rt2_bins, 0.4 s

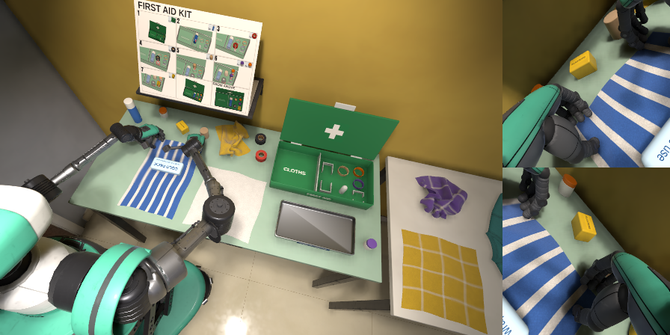R 642 -107 15, 3 2 -100, 94 33 4, 33, tips 15 23 124, 21 71 126, 4 71 125, -12 72 122, -28 74 109. L 639 74 16, 4 -1 -100, -93 35 -4, 33, tips 14 -23 124, 21 -71 125, 4 -71 125, -12 -71 122, -27 -74 109. Base. Camera 65 -458 1019, 48 6 -87, 22 -97 5

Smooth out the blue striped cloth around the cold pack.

0 124 127 128 128 128 128 211 128 134 128 128 121 128 128 123 128 128 123 128 128 123 128 125 129 128 128 128 128 203 128 124 128 128 133 128 128 133 128 128 134 128 128 133 128 128 128 128
